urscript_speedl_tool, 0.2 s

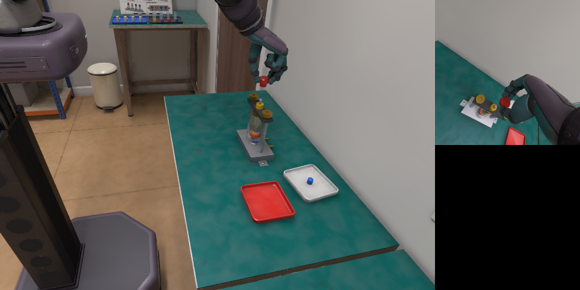R 131 266 660, 0 100 0, 97 0 23, 19, tips 15 30 124, 24 64 125, 6 64 125, -10 43 56, -22 42 51. Base. Camera 485, 3 59 81, 100 -5 0

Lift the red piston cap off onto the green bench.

speedl(in_tool([0.140, 0.056, 0.071, 0.00, 0.00, 0.00]), a=5)
rq_move(243)
set_thumb([0.000, -0.015, 0.010])
set_index([-0.002, 0.010, 0.005])
set_middle([-0.001, 0.010, 0.005])
set_ring([0.000, 0.000, 0.000])
set_little([0.000, 0.000, 0.000])
set_base([0.000, 0.000, 0.00])
